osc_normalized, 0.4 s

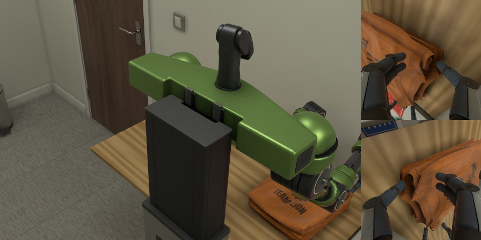R 633 -158 871, -49 11 -86, -84 20 50, 60, tips 0 -40 145, 12 37 147, -12 38 146. L 643 73 870, -49 -10 -86, 85 18 -50, 61, tips 0 41 145, 12 -37 147, -12 -38 146. Base. Camera -716 -625 2109, 56 60 -58, 73 -68 0

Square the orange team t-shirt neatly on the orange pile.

[0.077, -0.045, 0.020, -0.027, -0.123, 0.000, 0.03, 0.000, 0.015, 0.007, 0.000, 0.000, 0.000, 0.000, 0.000, 0.000, 0.079, 0.054, 0.018, 0.019, -0.106, 0.001, 0.04, 0.000, -0.023, 0.000, 0.000, 0.000, 0.000, 0.000, 0.000, 0.000, 0.000, 0.000, 0.000]
